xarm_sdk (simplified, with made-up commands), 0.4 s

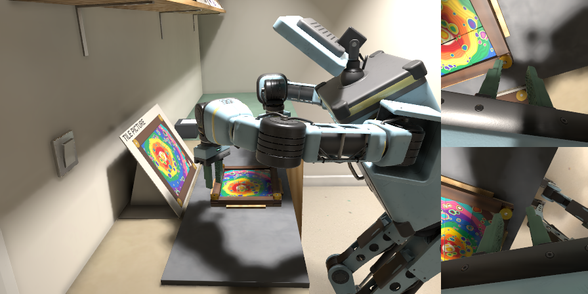R 351 -146 115, 0 0 -100, -83 -55 0, 35. L 544 152 105, 0 1 -100, 55 84 0, 35. Base. Camera 410 1130 558, 11 -94 -33, -99 -9 -5
right.set_servo_cartesian([351.5, -146.2, 114.6, 179.8, -0.1, -56.6])
right.set_gripper_position(269)
left.set_servo_cartesian([544.4, 152.5, 105.5, 179.8, -0.2, 147.0])
left.set_gripper_position(269)
base.move(0.0, 0.0, 0.0)

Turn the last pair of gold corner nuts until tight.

right.set_servo_cartesian([335.6, -202.6, 152.8, 179.8, -0.2, -56.6])
left.set_servo_cartesian([527.9, 210.6, 145.4, 179.8, -0.3, 147.0])
base.move(-0.2, 0.0, 0.0)
